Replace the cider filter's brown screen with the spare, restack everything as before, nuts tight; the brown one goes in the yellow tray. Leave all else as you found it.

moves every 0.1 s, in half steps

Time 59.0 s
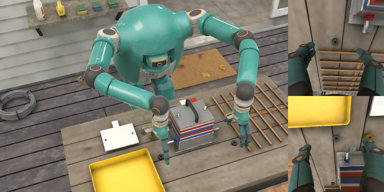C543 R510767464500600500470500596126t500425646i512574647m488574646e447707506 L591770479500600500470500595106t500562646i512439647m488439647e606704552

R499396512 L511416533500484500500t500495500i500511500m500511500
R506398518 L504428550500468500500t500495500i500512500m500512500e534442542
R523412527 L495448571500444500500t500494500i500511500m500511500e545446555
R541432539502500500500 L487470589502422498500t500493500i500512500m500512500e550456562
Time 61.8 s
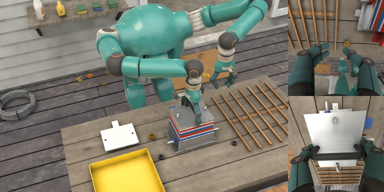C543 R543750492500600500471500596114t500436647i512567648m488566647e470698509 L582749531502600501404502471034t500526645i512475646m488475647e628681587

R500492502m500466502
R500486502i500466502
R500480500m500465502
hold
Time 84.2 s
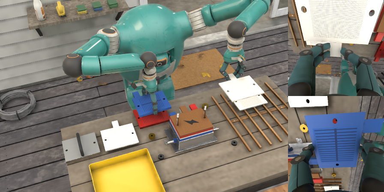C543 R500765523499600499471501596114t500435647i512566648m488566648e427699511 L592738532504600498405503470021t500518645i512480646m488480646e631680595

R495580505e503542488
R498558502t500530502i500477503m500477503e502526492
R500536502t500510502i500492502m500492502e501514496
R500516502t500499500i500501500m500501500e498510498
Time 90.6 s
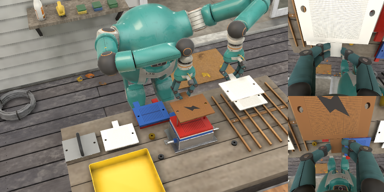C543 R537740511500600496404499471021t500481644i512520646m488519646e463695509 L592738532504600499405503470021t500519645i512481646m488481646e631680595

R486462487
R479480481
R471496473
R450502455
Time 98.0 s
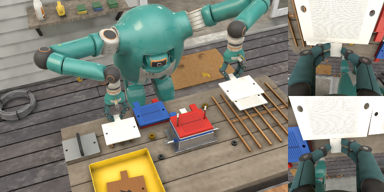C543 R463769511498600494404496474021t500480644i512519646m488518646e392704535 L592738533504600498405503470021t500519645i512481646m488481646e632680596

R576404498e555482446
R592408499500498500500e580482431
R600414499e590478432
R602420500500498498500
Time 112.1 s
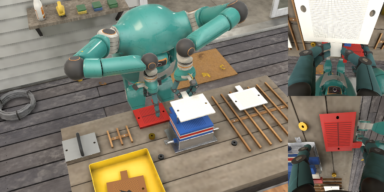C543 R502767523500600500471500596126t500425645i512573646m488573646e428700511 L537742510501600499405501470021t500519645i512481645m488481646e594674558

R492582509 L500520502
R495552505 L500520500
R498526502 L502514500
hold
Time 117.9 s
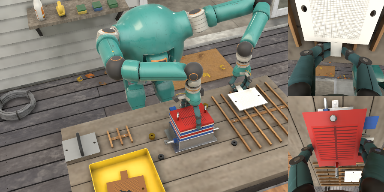C543 R544754492501600499470501595117t500433646i512567647m488567647e470701508 L613783562503600501405503470026t500522646i512479647m488479647e643699625

Rt500497500i500503500m500503500 Lt500480491i500516494m500513495
Rt500497500i500504500m500503500 Lt500469484i500524490m500521491
Rt500493500i500505500m500505500 Lt500466481i500527488m500525489
Rt500495499i500506499m500505499 Li500528488m500525489
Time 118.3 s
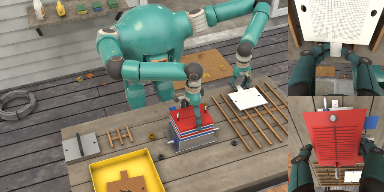C543 R544755492501600500470501595126t500426646i512572647m488572647e470701508 L613783562503600501405503470021t500519644i512480646m488480646e643699625

R500500500i500505499m500505499 Lt500467482
R500486500m500504499 L500494500497500495500
R500466500 L496484499493500492500
R496436501i500499500m500499500 L489456496495500495500
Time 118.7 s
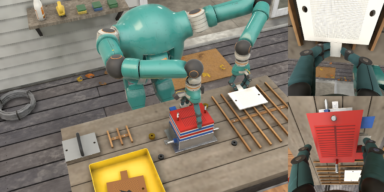C543 R544750492501600499470501595126t500426645i512576646m488577646e470699509 L612780562506600498405505470021t500519644i512480647m488480646e643699626

R487420503i500498500m500497500 L478428487498500498500
R453436508i500498500 L457416470500500498500
R417466515i500499500m500499500e417474496 L434418453e487456426
R394486518 L418422443e477442407
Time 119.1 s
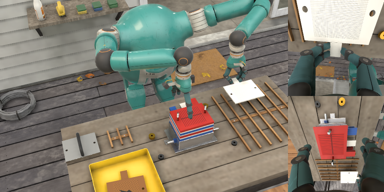C543 R531738495501600499470501595126t500425645i512574646m488573646e460692509 L601762554507600497405506470021t500519644i512480647m488480646e641693618

R383494522 L411426440e466438401
R382500524 L411432440
R383504520502500502500 L413432440
R381514509 L411436440
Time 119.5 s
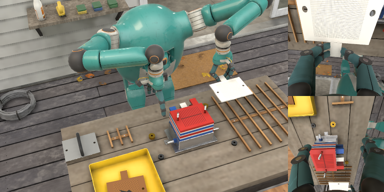C543 R505738499501600499470501595126t500425645i512574646m488573646e434692512 L582747541507600498405506470021t500519644i512480647m488480646e632681596

R382526499 L407444437e430450415
R381540484 L404456434e422456416
R381552474 L402470432e418470417
R380558470500500502500 L401484429e411482417
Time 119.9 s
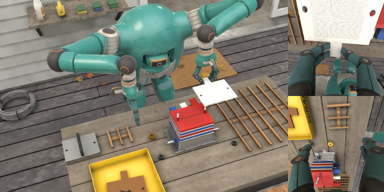C543 R479748495501600500470501595126t500425645i512574646m488573646e410697520 L560738526507600498405506470021t500519644i512480647m488480646e615672577

R380560468 L400492431t500468483i500528487m500526488e408490423
R380560468500500502500 L411496440e419498438
R380560470 L427500451e429504450
R385556471502500502500 L452500465e451504469
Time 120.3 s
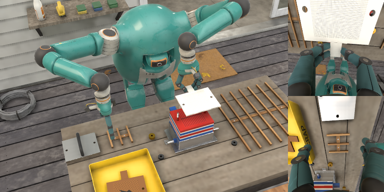C543 R452762488501600500470500595126t500425645i512574646m488573647e394700533 L542738514507600498405507470021t500519644i512480647m488480646e597671563

R388556470 L470502477
R400552472500500502500 L479514485
R411548477 L482526488
R427538480 L491526492500498500500
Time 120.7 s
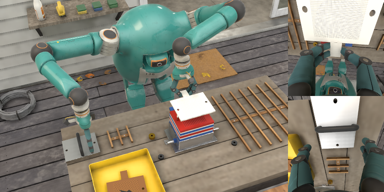C543 R431773482501600500470500596126t500425645i512574646m488573647e387702541 L537741510507600498405506470021t500519644i512480647m488480646e591673558

R440532485 L498520498
R459522491500500502500 L502520500
R477512495 L500520502
R491506496 L500512500
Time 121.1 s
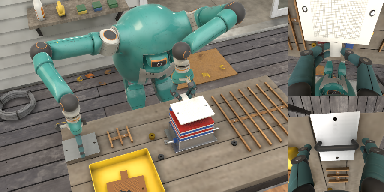C543 R423777480500600500471500596126t500425645i512574646m488573647e386702543 L537745510507600498405506469021t500519644i512480647m488480646e591675557

L500504500
R500500500
hold
R500502500t500501500i500499500m500499500
R502516500t500505502i500496501m500496501 L500502500
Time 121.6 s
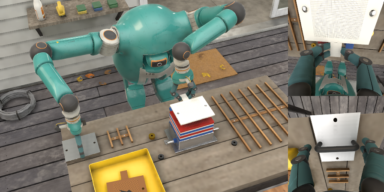C543 R423777480500600500471500596126t500426645i512573646m488573647e386702543 L537746510507600498405506469021t500519644i512480647m488480646e591675557

R502532500t500501500i500499500m500499500 L500506500
R500534502 L500510500
R500526502502498500500t500502500i500497500m500497500 L500512500
R502514500t500511500i500488500m500489500 L500514500
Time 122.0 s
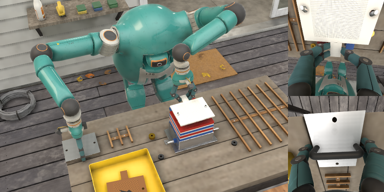C543 R423784480500600501470499595126t500428646i512571647m488571647e386704542 L537748510507600498405506469021t500519644i512480647m488480646e591676556

R500504498500500500500t500509503i500494502m500494502 L500518500
Rt500524504i500483504m500482504 L500520500
R500504500t500538503i500472504m500471504 L500520500
Rt500540502i500467504m500467504 L500516498t500469484i500529486
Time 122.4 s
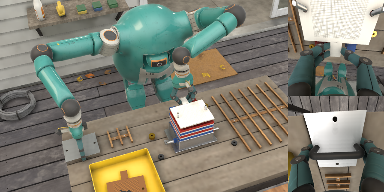C543 R423784480500600500470500595115t500435647i512566648m488566647e386704542 L537752510507600498405506469021t500519644i512480647m488480646e591677555

Rt500540500i500466502m500466502 L500512498
R499502504 L500508500
R499496504 L500506500t500476489i500522491m500520492
R500490502 L498506500t500491497i500508498m500507498
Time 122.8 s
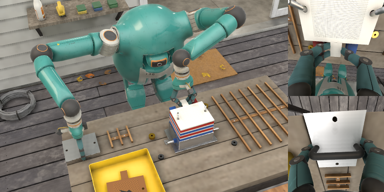C543 R423784480500600501470499595114t500435647i512565648m488565648e386704542 L537754510507600498405506469021t500519644i512481646m488480646e592678555

R500484500 L500504500t500501500i500499500m500499500
R500484498 L500502500t500502500i500498500m500498500
Lt500503500i500497500m500497500
hold
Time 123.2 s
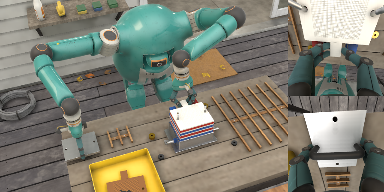C543 R423782480500600501470499595113t500435647i512566647m488566647e386704542 L537755510507600498405506469027t500522645i512478647m488478646e591679555

R500492500 Lt500502500i500498500m500498500
Li500498500m500499500
R502490500 L502496502t500502500m500499500
R508472502498500502500 L502478502
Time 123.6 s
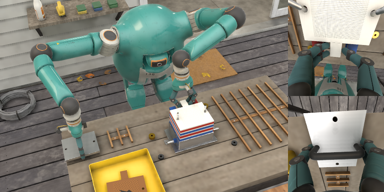C543 R423781480500600501470499595113t500435647i512566647m488566647e386703542 L537754510507600498405506469031t500524645i512476647m488476646e591679555

R518448504497500503500 L507460504500504500500t500502501e503478515
R546434506 L540458513502522500500
R576432508 L577466523504542501500
R599436507500500500500e528492463 L604476531503554503500
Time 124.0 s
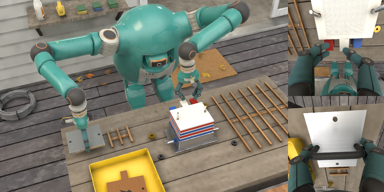C543 R433769481498600500470500595113t500435647i512566647m488566647e388702541 L545746513507600498401506485033t500526646i512475647m488476646e599676560

R607444509e539490453 L616482531503562503500
R606448511e544492450 L615484527504566501500
R604450510e550494447 L605486515504566501500
R605452508e556490449 L585490484506566501500
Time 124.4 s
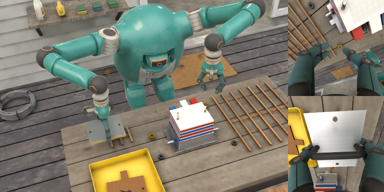C543 R456757484497600499470500595113t500435647i512566647m488566647e397700530 L570742518504600498406504533033t500526646i512475647m488476646e619679574

R607450509500500498500 L568494451504566501500
R605450508 L546494418502566500500
R602450510 L531498396502566500500e460522440
R598452509 L522500388502564502500e443522431
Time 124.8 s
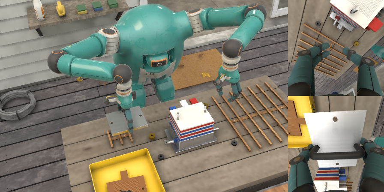C543 R479747486498600500470500595113t500435647i512566647m488566647e413697519 L582741502502600500433502574033t500526646i512475647m488476646e617685568

R592456508 L519502394502558502500
R596458508 L518516408500550500500
R604458510500500498500 L517532422498540500500
R608468511 L515552448498526500500
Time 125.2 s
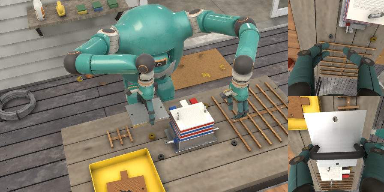C543 R500738488498600500470499595113t500435647i512566647m488566647e432694512 L586745481500600501465499594033t500526646i512475647m488476646e603693554

R610476511e599480487 L514572474498514500500
R612484512 L512576490
R614490510 L509570496
R604496510 L507554497
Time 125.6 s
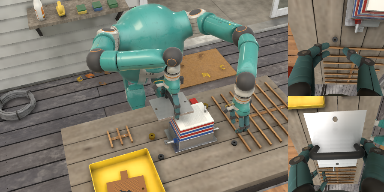C543 R525735490497600500470499595113t500435647i512566647m488566647e455691509 L589761478500600500471500596033t500526646i512475647m488476646e603701551

R590494509 L504532499
R566494506 L502514500
R542496505
R526508504
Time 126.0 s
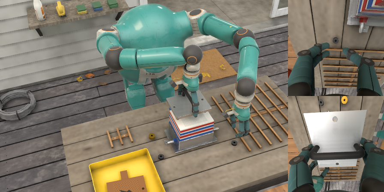C543 R541735492497600499470500595113t500435647i512566647m488566647e471691511 L590765478500600500470500596033t500526646i512475647m488476646e604704551

R520520502
R514524501
R506518499
R500514500
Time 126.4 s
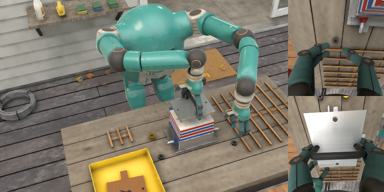C543 R544740492498600499470500595113t500435647i512566647m488566647e473694511 L590765478500600500470500596033t500526646i512475647m488476646e604704551

R498514502
R500510502
hold
hold
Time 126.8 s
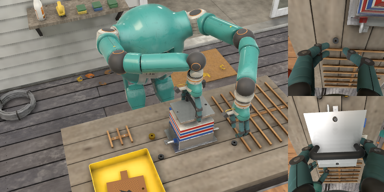C543 R544742492498600499470500595113t500435647i512566647m488566647e473695511 L589765478500600500470500596033t500526646i512475647m488476646e604703551

hold
hold
R500508500
R500518500
R498524502
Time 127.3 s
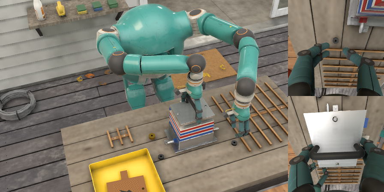C543 R544746492498600499470500595113t500435647i512566647m488566647e473697510 L589765478500600500470500596033t500526646i512475647m488476646e604703551

R498526502t500529502i500474503m500475503
R500522500t500510502i500491502m500492502
R500516500t500499500i500501500m500501500
Rt500498500i500502500m500502500
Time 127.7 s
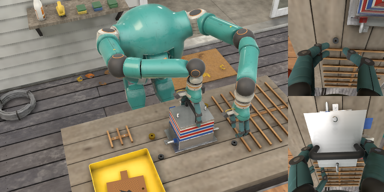C543 R544750492498600499470500595117t500433646i512568647m488568647e472699509 L589765478500600500470500596033t500526646i512475647m488476646e604703551

Rt500497500i500503500m500503500
Rt500497501i500503501m500503501
Rt500493500i500504500m500505500
R500502500t500493499m500505500
Rt500495498i500502499m500504499 Li500499500m500499501
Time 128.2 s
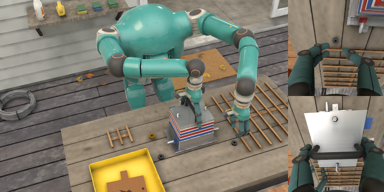C543 R544750492498600499470500595126t500425646i512572647m488574647e472699509 L589765478500600500470500596033t500526646i512475647m488476646e604704551

Ri500502499 Lt500507502i500493501m500492502
Rt500500499i500502499 Lt500523505i500477504m500477505
Rt500501500i500502499 Lt500538502i500462502m500466502
Rt500502501 L500500500t500542497i500461498m500460498
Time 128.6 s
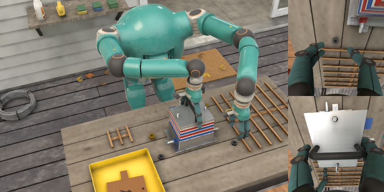C543 R544750492498600499470500595126t500424645i512574646m488575647e472699509 L589765478500600500470500596074t500546650i512455651m488455651e604704551

Lt500529495i500471496m500471496
Ri500499500 Lt500515496m500483496
Rm500500499
hold
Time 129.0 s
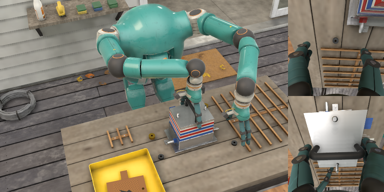C543 R544750492498600499470500595126t500426646i512574646m488575646e472699509 L589765478500600500470500596126t500575646i512426647m488427647e604704551

Rm500499500
hold
hold
Rt500499500
Lt500499500
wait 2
Rt500501500
hold
R500498500t500501500m500498501 Lt500495500i500504500m500505500
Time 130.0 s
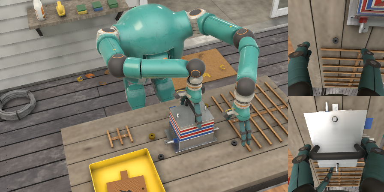C543 R544750492498600499470500595126t500425646i512574646m488575646e472699509 L589765478500600500470500596126t500575645i512426647m488426646e604704551

R500484500 Lt500488500i500512500m500513500
R500468500t500504500i500495501m500494501 L500502500t500488500m500512500
R498446500t500512500i500487501m500488500 Lt500490500i500510499m500511500
R493432494t500512500 L500504500t500493500i500510499m500511500
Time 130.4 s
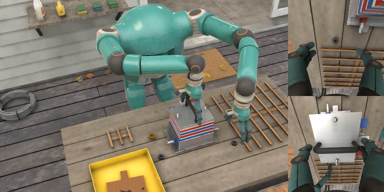C543 R544743492498600499470500595121t500430646i512568647m488568648e472696510 L589765478500600500470500596106t500562646i512438647m488440647e604704551

R476446478t500510499i500489499m500490499 L500506500t500495500i500511500m500512500
R457472464t500507499i500490499m500490499 L500508500t500495500i500511500m500511500
R439490450500502498500t500505500i500489500m500489500 L498510500t500494500i500512499m500512497
R431502442t500505500i500488500m500488500 L498510500t500493500i500511495m500512492
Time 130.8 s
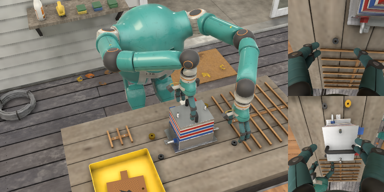C543 R535736485499600499470500596095t500442645i512554646m488554647e466693510 L589767478500600500470500596086t500555646i512452647m488453646e604704551

R427506441t500506500i500488497m500488497 L500512500t500492500i500512490m500513487
R428508444t500508500i500488493m500488494 L502514500t500491499i500513486m500512487
R432512444500500500500t500509500i500487487m500487487 L500516500t500491495i500511488m500511491
R443522453t500509499i500488487m500488487 L500516500t500491491i500509493m500503496
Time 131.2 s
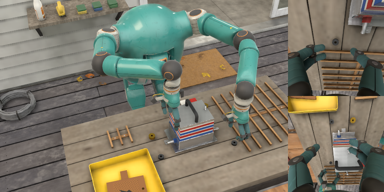C543 R520737472499600500470500596071t500450645i512538640m488538640e456695508 L589770478500600500470500596058t500545644i512468633m488470632e605706551

R457532464t500509495i500489491m500489490 L500518500t500491489i500503498m500502499
R469542475500500500500t500509491i500497495m500497495 L500518500t500488488i500503500m500502500
R481554484t500510488i500498499m500498499 L500518500t500490492i500502500
R490562492t500511489i500497500m500497500 L500516500t500494498i500501500m500501500
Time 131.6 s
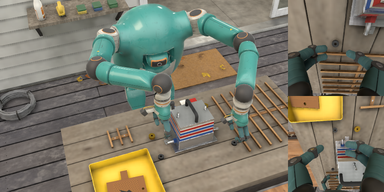C543 R512746466500600500470500596050t500462637i512529631m488529631e450700507 L589774478500600500470500596041t500531631i512473631m488473631e605708551

R495566495t500510492i500497500 L500516500t500503504i500503499m500503499
R497568497t500505499i500499500m500499500e491522496 L500514500t500506503i500501500m500501500
R497568497t500498503i500497499m500497499e493522496 L500512500t500500498
R497564497t500499500i500499500m500499500 L500510500t500497496
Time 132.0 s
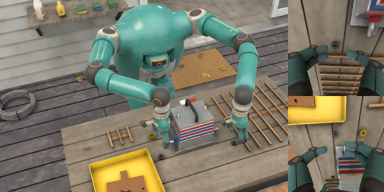C543 R511761465500600500471500596039t500470632i512526631m488527631e448706506 L589777478500600500470500596042t500533633i512474631m488474631e605709550

R497564497t500500498 L502512500t500496497
R497558497t500502497 L500508498
R497550497t500503499 L500506500t500497500
R497540497 L500504500
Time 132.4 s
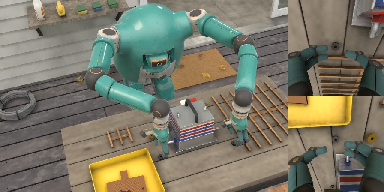C543 R510774464500600500471500596038t500471630i512526631m488526631e447712505 L589779478500600500470500596038t500529630i512474631m488474631e605710550

R498526498t500502500
R500516500 L500502500
R500506500
hold
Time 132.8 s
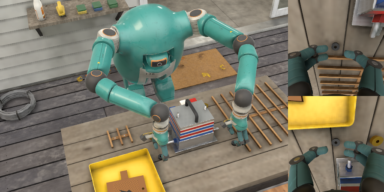C543 R510778464500600500471500596036t500473630i512526631m488526631e447714505 L589780478500600500470500596036t500528630i512474631m488474631e605711550

hold
hold
R498514498 L500514500
R498528498 L500528500t500498500i500502500m500502500
R500534500t500502499i500498499m500498499 L502534500t500498499i500502499m500502499
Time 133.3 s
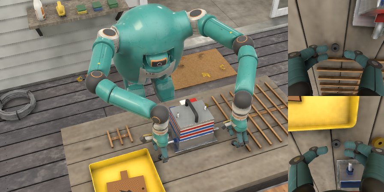C543 R510781464500600500471500596036t500473630i512526631m488526631e448716505 L589783478500600500470500596036t500527630i512474631m488474631e605712550

R500530500t500503500i500497500m500497500 L502532500t500497500i500503500m500503500
R500526500t500511500i500489500m500488500 L500528500t500490500i500511500m500511500
R500520500t500503500i500498500m500498500 L498520500t500499499i500501500m500501500
R500512500t500501499i500499499m500499499 L498510500t500498498i500502499m500502499
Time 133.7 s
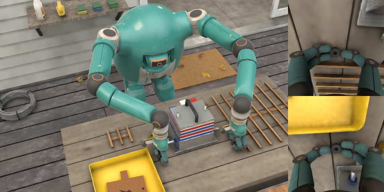C543 R510787464500600500471500596022t500480630i512519631m488519631e448719505 L589788478500600500470500596022t500521630i512481631m488481631e605715550

R500504500500498500500t500499500i500497500m500497500 L500506500t500499500i500505500m500505500
Rt500502501 Li500504501m500504501
R500502500500500500500t500504501 Lt500497501i500504501m500504501
Rt500505500i500496500m500496500 Lt500496500i500503500m500503500
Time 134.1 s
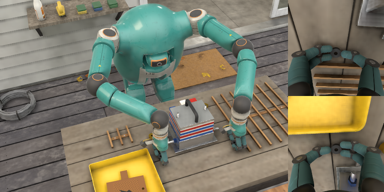C543 R510787464500600500470500595020t500480630i512517630m488517630e448719505 L589788478500600500470501596019t500520629i512484630m488484630e605715550

R500502498t500501500m500500501 L500504500t500499500i500501500m500501500
R500494500t500500499i500499499m500499499 L500496500t500498499i500502499m500502499
R500482500t500502498i500498499m500497499 L500484500
R502460498i500499499 L500458500t500497499i500503499m500503499e501470504
